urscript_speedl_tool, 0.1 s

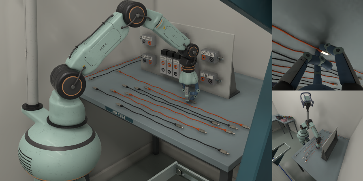R 229 764 1498, 3 100 -2, 66 -4 -75, 22, tips 0 29 103, 13 6 146, -12 6 146. Base. Camera 778, -2 43 90, 100 4 0

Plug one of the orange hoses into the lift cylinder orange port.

speedl(in_tool([0.000, 0.000, 0.000, 0.00, 0.00, 0.00]), a=5)
rq_move(191)
set_thumb([0.000, 0.000, 0.000])
set_index([0.000, 0.000, 0.000])
set_middle([0.000, 0.000, 0.000])
set_base([0.000, 0.000, 0.00])
